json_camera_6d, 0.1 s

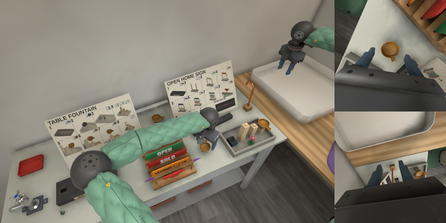R 624 -224 1011, 8 66 75, 37 68 -63, 45. L 197 161 976, 8 66 75, -74 -47 49, 82. Camera 924, -8 -66 -75
{"right": {"position": [0.624, -0.224, 1.011], "rotation": [0.927, -0.323, 0.189, 0.367, 0.681, -0.633], "gripper": 0.045}, "left": {"position": [0.197, 0.161, 0.976], "rotation": [-0.671, 0.591, -0.448, -0.737, -0.467, 0.489], "gripper": 0.082}}

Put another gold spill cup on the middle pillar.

{"right": {"position": [0.624, -0.224, 1.011], "rotation": [0.927, -0.323, 0.189, 0.367, 0.681, -0.634], "gripper": 0.045}, "left": {"position": [0.197, 0.163, 0.978], "rotation": [-0.671, 0.591, -0.447, -0.737, -0.467, 0.489], "gripper": 0.082}}
